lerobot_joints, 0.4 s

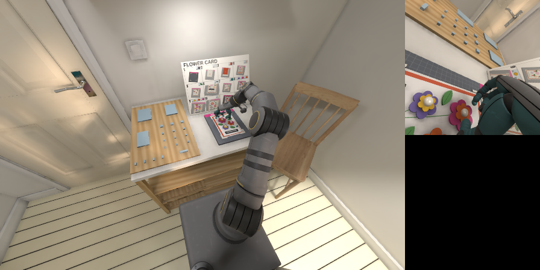R joints 43 43 20 69 25 69 -96, 536 -157 35, 0 0 -100, 51 86 0, 20, tips 13 17 91, 14 62 92, 6 37 62. Torso joints 430. Base. Head -18 50. Camera 14 134 578, 61 -20 -77, -31 -95 0
{"j1.pos": 42.9, "j2.pos": 43.5, "j3.pos": 20.3, "j4.pos": 69.1, "j5.pos": 24.7, "j6.pos": 69.2, "j7.pos": -96.3, "grip.pos": 25, "thumb_x.pos": 13.3, "thumb_y.pos": 16.6, "thumb_z.pos": 90.9, "index_x.pos": 13.8, "index_y.pos": 62.0, "index_z.pos": 91.7, "middle_x.pos": 5.6, "middle_y.pos": 36.7, "middle_z.pos": 61.9, "t1.pos": 430.4, "forward.pos": 0.0, "left.pos": 0.0, "turn_left.pos": 0.0, "pan.pos": -17.9, "tilt.pos": 50.0}

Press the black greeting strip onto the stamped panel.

{"j1.pos": 48.4, "j2.pos": 30.1, "j3.pos": 19.7, "j4.pos": 88.2, "j5.pos": 31.2, "j6.pos": 57.4, "j7.pos": -92.1, "grip.pos": 18, "thumb_x.pos": 13.6, "thumb_y.pos": 21.9, "thumb_z.pos": 89.4, "index_x.pos": 13.9, "index_y.pos": 57.1, "index_z.pos": 90.2, "middle_x.pos": 5.6, "middle_y.pos": 36.7, "middle_z.pos": 60.6, "t1.pos": 430.4, "forward.pos": 0.0, "left.pos": 0.0, "turn_left.pos": 0.0, "pan.pos": -17.8, "tilt.pos": 50.0}
